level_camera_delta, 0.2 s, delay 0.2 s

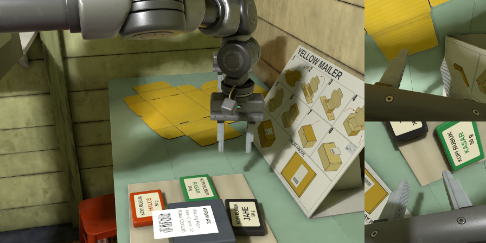R 112 440 767, 0 100 0, -100 0 9, 50. L 138 440 1077, 0 100 0, 100 0 -9, 49. Base. Camera 571, -1 44 90, 100 1 0

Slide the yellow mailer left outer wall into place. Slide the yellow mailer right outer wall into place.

R500500500 L500500501500500500500 B503500529
